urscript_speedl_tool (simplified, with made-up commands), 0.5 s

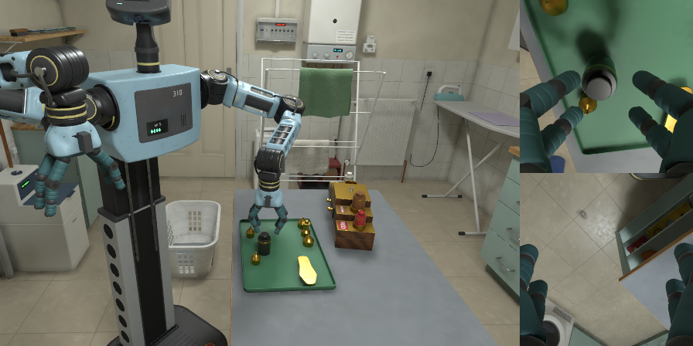R -314 315 592, 0 100 0, 61 0 80, 112, tips 19 -66 131, 19 66 131, -19 66 131, -19 -66 131. L 45 607 957, 1 100 1, 100 -1 -9, 43, tips 19 29 131, 19 -30 131, -19 -30 131, -19 29 131. Base. Camera 707, 1 41 91, 100 -4 0

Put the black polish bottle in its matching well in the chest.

right: speedl(in_tool([0.000, 0.000, 0.000, 0.00, 0.00, 0.00]), a=5)
right: rq_move(0)
right: set_thumb([0.000, 0.000, 0.000])
right: set_index([0.000, 0.000, 0.000])
right: set_middle([0.000, 0.000, 0.000])
right: set_ring([0.000, 0.000, 0.000])
left: speedl(in_tool([-0.001, -0.001, 0.009, 0.00, 0.00, 0.00]), a=5)
left: rq_move(163)
left: set_thumb([-0.001, -0.005, 0.000])
left: set_index([0.000, 0.005, 0.000])
left: set_middle([0.000, 0.004, 0.000])
left: set_ring([0.000, -0.006, 0.000])
set_base([0.000, 0.000, 0.000])
